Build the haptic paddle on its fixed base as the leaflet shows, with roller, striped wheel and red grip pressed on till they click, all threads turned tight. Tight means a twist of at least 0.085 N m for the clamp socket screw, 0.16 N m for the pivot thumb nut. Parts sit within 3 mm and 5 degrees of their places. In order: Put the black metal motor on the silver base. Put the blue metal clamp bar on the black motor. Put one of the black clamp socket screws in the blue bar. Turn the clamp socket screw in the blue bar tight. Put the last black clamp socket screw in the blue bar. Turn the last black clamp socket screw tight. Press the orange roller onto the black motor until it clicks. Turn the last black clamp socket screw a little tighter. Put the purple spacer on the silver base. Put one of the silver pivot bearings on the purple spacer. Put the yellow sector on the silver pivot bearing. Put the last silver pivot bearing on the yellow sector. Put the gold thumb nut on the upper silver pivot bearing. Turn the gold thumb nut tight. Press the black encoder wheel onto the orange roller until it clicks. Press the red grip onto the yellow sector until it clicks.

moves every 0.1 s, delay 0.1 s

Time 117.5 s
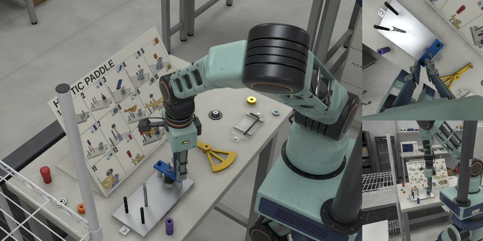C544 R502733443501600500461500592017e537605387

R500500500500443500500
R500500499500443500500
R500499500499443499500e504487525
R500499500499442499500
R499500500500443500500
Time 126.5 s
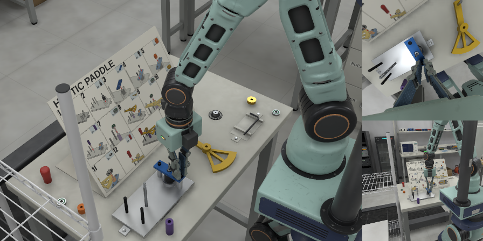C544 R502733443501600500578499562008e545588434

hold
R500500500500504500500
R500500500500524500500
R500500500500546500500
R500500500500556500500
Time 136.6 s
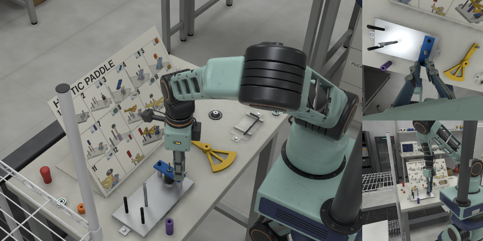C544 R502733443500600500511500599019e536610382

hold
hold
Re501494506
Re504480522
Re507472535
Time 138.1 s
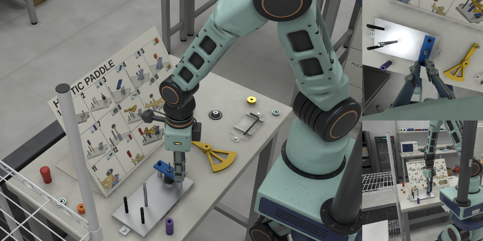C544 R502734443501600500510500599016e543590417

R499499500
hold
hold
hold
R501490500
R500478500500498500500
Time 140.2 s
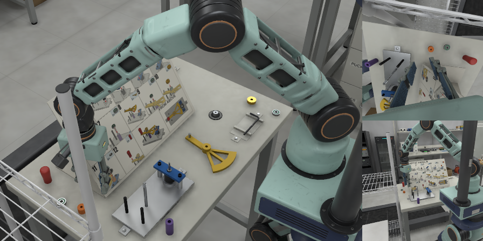C544 R447731428502600501401502517043e516609420

R484524496
R493513498
hold
hold
hold
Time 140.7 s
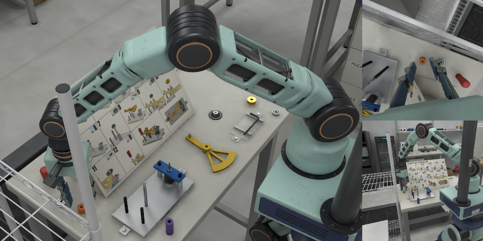C544 R439742426501600500400501503043e508618421

R500508500
R500515499
R501515499
R500511500
hold
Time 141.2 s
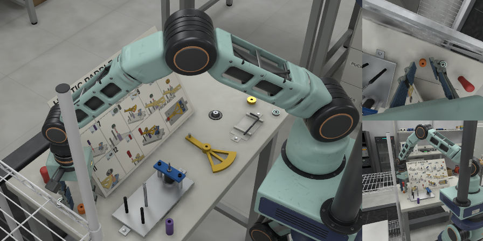C544 R439746426501600500400501503043e506620421

R500502500
R501500500500500500460
R501500500500500500460
R500500500500500500460
R500500500500500500464
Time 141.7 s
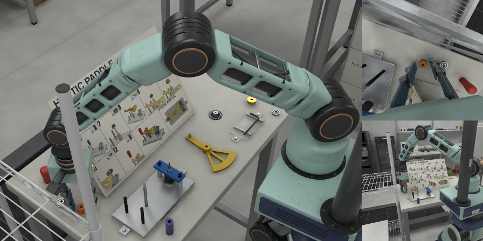C544 R439748426501600500400501503036e506621421

hold
hold
hold
hold
R500494500
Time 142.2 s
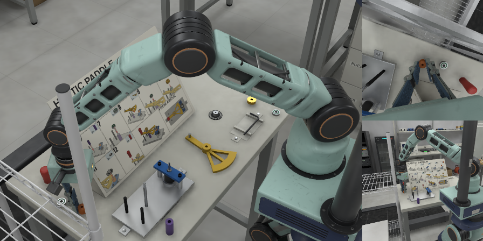C544 R439748426501600500400501503019e506621421

R501488501500499500500
R511481504500493500500
R522477509500486500500
R532475513500481500500
R538476516500479499500
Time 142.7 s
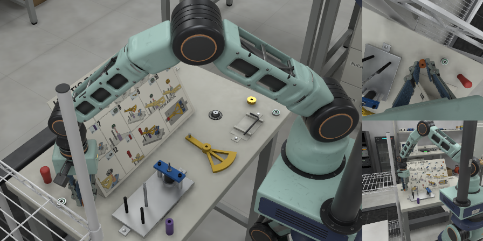C544 R444740428500600500400500492019e511614423

R542478517500478499500
R543480517500478499500
R543482518500478499500
R543483517500478499500
R543484518501479499500
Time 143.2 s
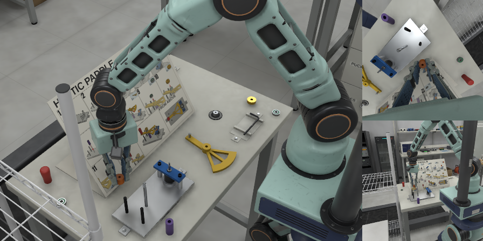C544 R467728437499600500412499453019e529596431

R544486518501479499500
R544490517500479498500
R540495516500482498500
R530503513500489499500
R519509508
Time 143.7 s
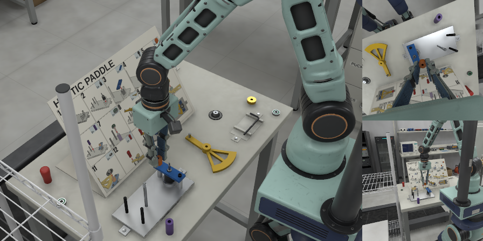C544 R490722446500600500437500423019e548586436

R508507503
R502502501
hold
hold
R500504500
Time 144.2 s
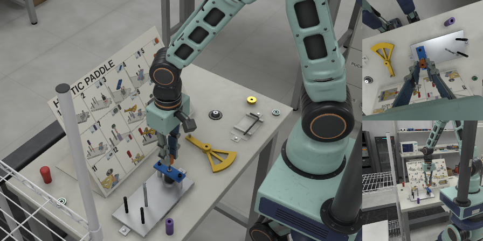C544 R495724448501600500439500421019e550586437

R500508500
R500506500
hold
hold
R500510499
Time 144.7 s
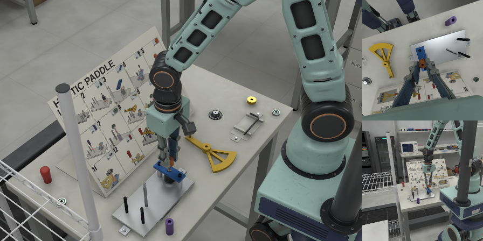C544 R496727448501600500439500421019e548587437

R499519499
R500519500
R500513501
R501512501
R500516500
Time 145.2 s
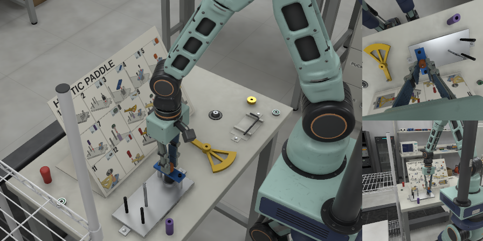C544 R495732448501600500439500421019e542589438

hold
R501515500
R501512500
hold
R501510500
R501505500
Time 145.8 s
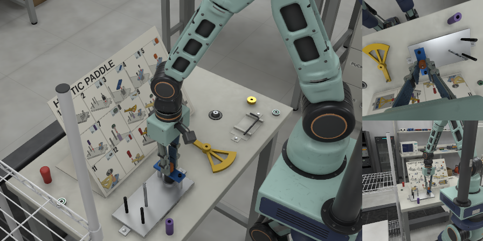C544 R495733448500600500439500421019e541590438

R501500500
R501498500
hold
hold
R501498500500500499512
hold
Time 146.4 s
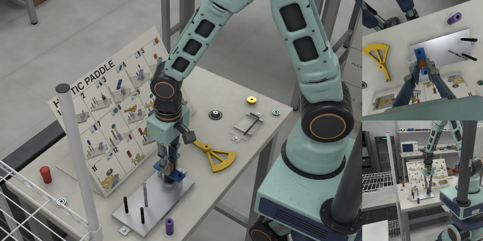C544 R495733448500600500439500421019e542589438

hold
hold
hold
hold
R493501504
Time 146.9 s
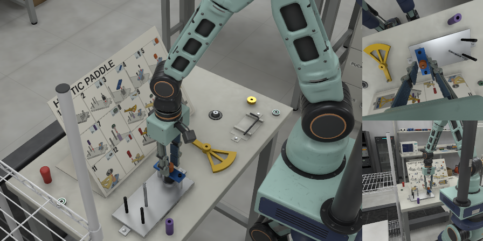C544 R496733448501600500439501421031e542589438

R487501509500497500500
R486501510500483500500
R488501508500467500488
R491501506500455500500
R494502504500451500469
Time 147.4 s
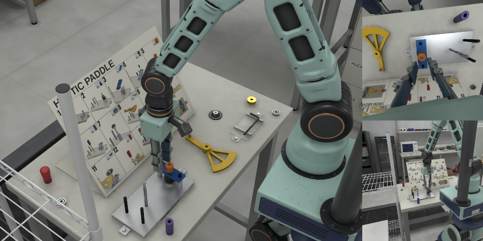C544 R490733452501600500462500408031e539591442

R497501502500467501500
hold
R500500500500499500500
R500500500500503500500
R500500500500520500500
